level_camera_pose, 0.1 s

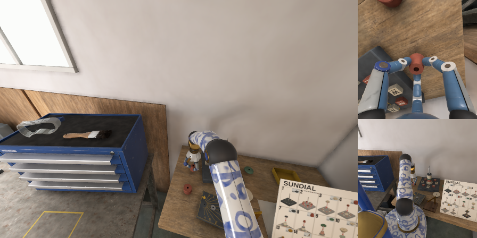R 94 722 550, 1 100 0, -39 0 92, 28, tips 0 -23 146, 17 10 146, -20 11 146. Base. Camera 771, 0 53 85, 100 0 0
R523680387501600500461500592028t500500500i500500500m500500500 B500500500

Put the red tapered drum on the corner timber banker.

R523682388502600500461501592013t500516493i480489489m520485488
